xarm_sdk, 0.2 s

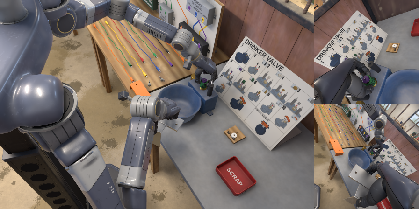R 365 -65 233, 0 0 -100, 71 71 0, 83, tips 15 -2 125, 24 96 126, 6 96 126, -10 43 56, -22 42 51. L 617 156 144, 0 0 -100, -94 34 0, 27, tips 14 -24 125, 24 -64 126, 6 -67 125, -10 -40 66, -21 -39 59. Base. Camera 225 -578 978, 15 61 -78, 97 -24 -1
right.set_servo_cartesian([364.6, -65.3, 232.9, 179.9, -0.2, 134.9])
right.set_gripper_position(733)
right.move_thumb(15.0, -2.0, 124.9)
right.move_index(23.8, 95.7, 125.7)
right.move_middle(5.8, 95.8, 125.7)
right.move_ring(-9.8, 43.4, 55.7)
right.move_little(-22.0, 41.9, 51.1)
left.set_servo_cartesian([616.9, 156.2, 143.5, -179.8, 0.1, -110.2])
left.set_gripper_position(238)
left.move_thumb(14.4, -23.6, 124.8)
left.move_index(24.3, -63.8, 125.6)
left.move_middle(6.1, -67.1, 125.0)
left.move_ring(-9.8, -40.3, 65.8)
left.move_little(-21.4, -39.1, 59.4)
base.move(0.0, 0.0, 0.0)

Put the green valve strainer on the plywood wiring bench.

right.set_servo_cartesian([364.4, -65.1, 233.5, 179.9, -0.2, 134.9])
right.set_gripper_position(603)
right.move_thumb(16.9, 36.0, 122.8)
right.move_index(23.4, 74.7, 126.7)
right.move_middle(5.8, 77.2, 124.2)
right.move_ring(-9.9, 43.6, 55.4)
right.move_little(-21.3, 41.1, 51.0)
left.set_servo_cartesian([616.7, 156.3, 143.4, -179.8, 0.1, -110.1])
left.set_gripper_position(90)
left.move_thumb(15.4, -33.6, 122.8)
left.move_index(23.3, -60.8, 124.6)
left.move_middle(6.1, -63.2, 124.0)
left.move_ring(-9.8, -40.3, 62.8)
left.move_little(-21.4, -39.1, 56.4)
base.move(-0.2, 0.0, 0.0)
